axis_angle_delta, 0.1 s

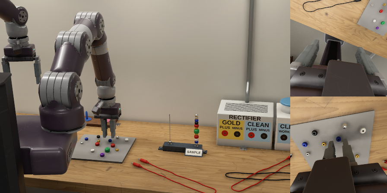R 485 -273 45, 1 -1 -100, -19 -98 0, 22. L 350 -3 316, 0 0 -100, 0 -100 0, 94. Base. Camera -1230 -461 823, 94 2 -34, 1 -100 -3

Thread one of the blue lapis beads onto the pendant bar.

right position: 0.0 0.0 -1.4
left position: 0.0 0.0 0.0; rotation: -0.69 -0.72 0.04 0.1
base: 0.0 0.0 0.0
